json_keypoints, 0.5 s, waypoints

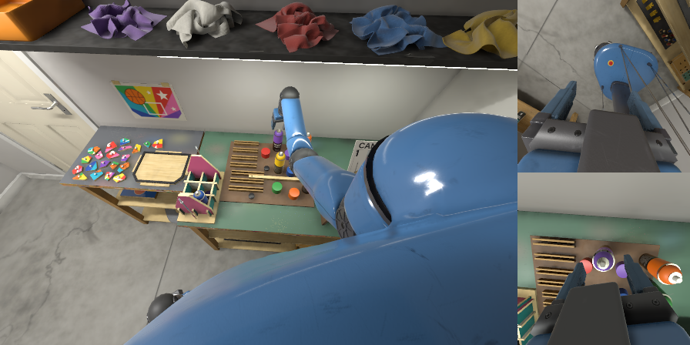R 677 -470 1048, 26 -8 -96, -30 -95 0, 70. L 172 220 885, 0 0 -100, 5 -100 0, 94. Base. Head -28 58. Camera 91 -33 1741, 47 -25 -85, -47 -88 0
{"right": {"points": [645.5, -461.0, 1163.1, 690.5, -427.3, 1047.9, 663.4, -513.4, 1047.5]}, "left": {"points": [171.8, 219.9, 1004.9, 174.4, 163.0, 884.8, 168.8, 276.9, 884.9]}, "base": [0.0, 0.0, 0.000], "head": [-0.487, 1.012]}

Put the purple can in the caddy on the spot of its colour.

{"right": {"points": [646.7, -457.4, 1090.9, 691.7, -423.7, 975.7, 664.7, -509.8, 975.3]}, "left": {"points": [171.7, 219.8, 1004.9, 174.3, 163.0, 884.8, 168.7, 276.8, 884.9]}, "head": [-0.489, 1.011]}
